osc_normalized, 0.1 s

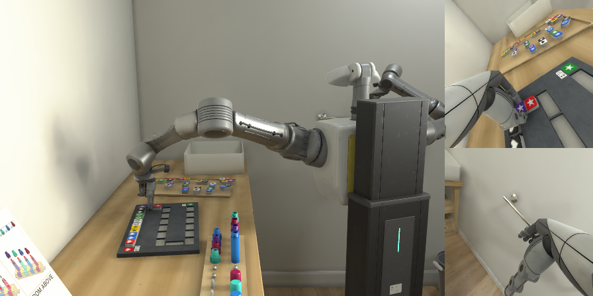R 547 -423 1061, 0 0 -100, 100 0 0, 104, tips 9 -10 133, 25 112 135, 7 113 135, -11 113 131. L 286 720 829, 0 0 -100, -98 19 0, 10, tips 16 -32 134, 17 -69 135, 7 -48 68, -11 -46 60. Base. Camera -1227 911 1349, 93 -29 -20, -30 -95 -2

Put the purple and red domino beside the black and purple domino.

[0.000, 0.000, 0.000, 0.000, 0.000, 0.000, -1.00, 0.000, 0.000, 0.000, 0.000, 0.000, 0.000, 0.000, 0.000, 0.000, 0.000, 0.000, 0.000, 0.000, 0.000, 0.000, 0.000, 0.000, 0.000, 0.83, 0.000, 0.031, 0.006, 0.005, -0.026, 0.007, 0.000, 0.000, 0.000, 0.000, 0.000, 0.000, 0.000, 0.000, 0.000]
